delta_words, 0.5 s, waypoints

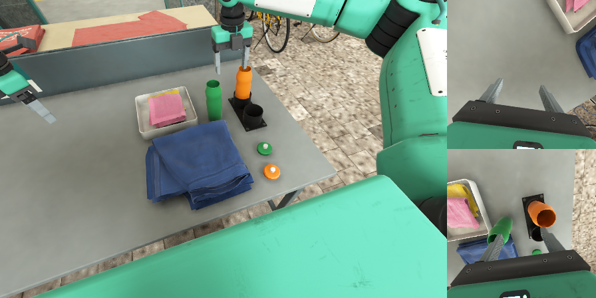R 26 347 578, 2 100 1, 95 -2 32, 82. L -497 357 375, 1 100 0, 84 -1 -55, 81. Base. Camera 542, 0 82 58, 100 0 0

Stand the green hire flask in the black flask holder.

R left 62 down 13 near 42 tipnear 1 L right 0 B500500500
